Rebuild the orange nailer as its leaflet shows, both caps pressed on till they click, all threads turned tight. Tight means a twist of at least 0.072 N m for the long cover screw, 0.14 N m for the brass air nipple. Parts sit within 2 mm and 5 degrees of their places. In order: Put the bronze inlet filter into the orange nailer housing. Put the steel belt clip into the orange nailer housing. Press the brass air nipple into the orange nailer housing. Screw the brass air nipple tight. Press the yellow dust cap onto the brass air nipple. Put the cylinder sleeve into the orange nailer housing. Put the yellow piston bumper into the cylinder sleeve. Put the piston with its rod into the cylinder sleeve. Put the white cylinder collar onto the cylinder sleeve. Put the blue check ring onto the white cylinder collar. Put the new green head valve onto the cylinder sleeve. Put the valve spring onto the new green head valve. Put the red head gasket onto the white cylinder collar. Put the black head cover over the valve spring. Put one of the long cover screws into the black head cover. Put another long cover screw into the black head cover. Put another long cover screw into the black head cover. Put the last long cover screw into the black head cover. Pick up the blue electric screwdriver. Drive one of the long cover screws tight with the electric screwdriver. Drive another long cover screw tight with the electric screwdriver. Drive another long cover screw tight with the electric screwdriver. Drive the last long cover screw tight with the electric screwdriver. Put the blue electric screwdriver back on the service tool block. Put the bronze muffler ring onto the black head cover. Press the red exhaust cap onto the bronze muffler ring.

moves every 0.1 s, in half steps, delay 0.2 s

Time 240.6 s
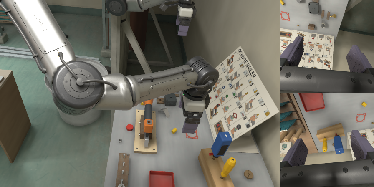C543 R547639375500600500503500600094e472585344 L557624499500600500503500600094e483606522

hold
L498502500
L494512501502500500500
L484528504504500502500
L473546507506500503500e471522493
L459564511511498505500e456530489
L447580512513498507500e445536490
L434592518517500508500e435540493
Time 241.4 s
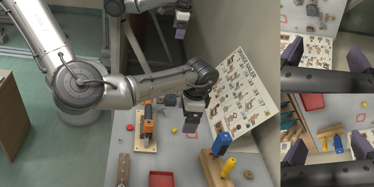C543 R547639375500600500503500600094e472585344 L554630500499600503503497600094e480608522

L420598521519502510500e423542493
L406602521521504510500e410542490
L394604524521504510500e400538489
L382602526523506511500e394534488
L372594529526508513500e390528488
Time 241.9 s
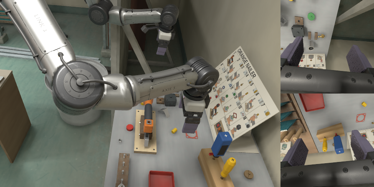C543 R547639375500600500503500600094e472586344 L534655505491598519505481598094e460619519

L364586530526510513500e386520489
L362574528524512513500e386512489
L364562528524512515500e390504488
L368550527522514516500e394498488
L376538524520514514500e400492489
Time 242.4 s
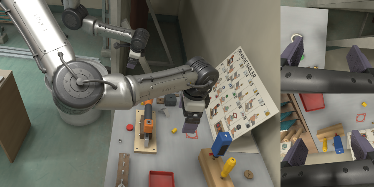C543 R547639375500600500503500600094e472585344 L499680513483589541516461591094e430626516

L384528521518514514500e411488492
L398520520515512512500e423486493
L413514516513512511500e435484493
L431508512511510509500e449486494
L451504508509508507500e463488494
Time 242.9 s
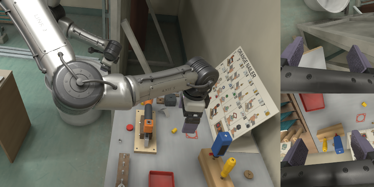C543 R547639375500600500503500600094e472585344 L466690519478578559533449579094e404623513

L470502505
L486500502502500502500
hold
hold
hold
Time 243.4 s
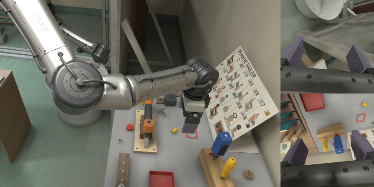C543 R547639375500600500503500600094e472585344 L454691521478572565540446574094e395621513

R495500491500510500500
R490500479500522500500
R484500470500530500500
R484500466500536500500
R484500464500538500500
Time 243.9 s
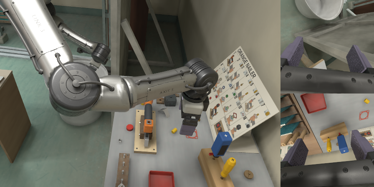C543 R546639372500600500514500599094e470585343 L454691521477572565540446574094e395621512

R482500464500538500500
R482500464500538500500
R482500464500538500500
R482500466500538500500
R482500464500538500500
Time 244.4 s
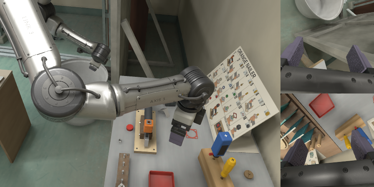C543 R541639362500600500548500588094e464586338 L454691521477572565540446574094e395621512

R482500464500536500500
R482502464500536500500
R484500464500538500500
R482500466500538500500
R482500464500538500500
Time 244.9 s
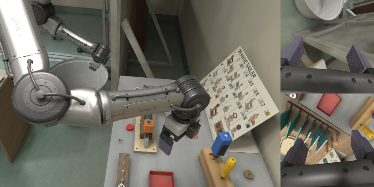C543 R536639352500600500576500565094e457585334 L454691521477572565540446574094e395621512

R482500464500538500500
R484500466500536500500
R484500468500534500500
R487500471500528500500
R490500481500520500500e491492489
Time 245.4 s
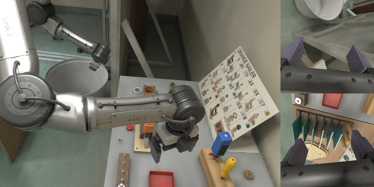C543 R531639342500600500594500535094e451585331 L454691521477572565540446574094e395621512

R495500491500510500500
hold
hold
hold
B500500502
B500500510
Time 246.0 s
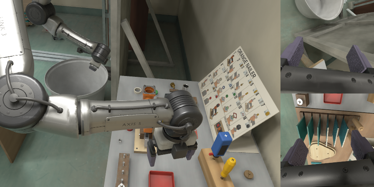C543 R529639339500600500597500523094e449583329 L454691521477572565540446574094e395621512

B500500520
B500500531
B500500541
B500500550
B500500558
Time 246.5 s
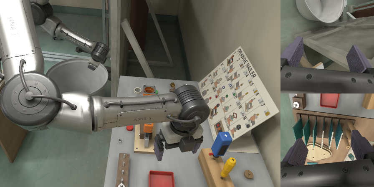C543 R536639345500600500596500528094e456583331 L451691523474572564536446576094e392621511

B500500565
B500500571
B500500575
B500500577
B500500578
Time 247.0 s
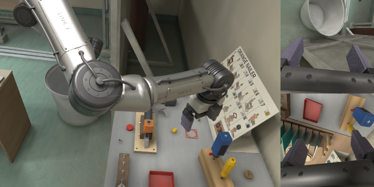C543 R559639376500600500587500549094e485583344 L436691530460572556518446582094e381621505

B500500579
B500500577
B500500574
B500500569
B500500562
